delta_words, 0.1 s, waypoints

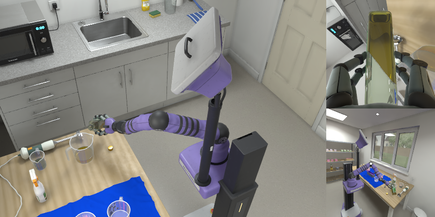R -369 1477 1411, -79 40 47, 1 77 -64, 55, tips 19 -35 146, 18 35 146, -18 35 146, -18 -36 146. Camera 2458, 1 69 73, 100 -2 0

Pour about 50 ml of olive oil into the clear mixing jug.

R left 24 up 5 away 27 tipaway 13 cw 2 close 14t500525493i500461486m500461486r500539486
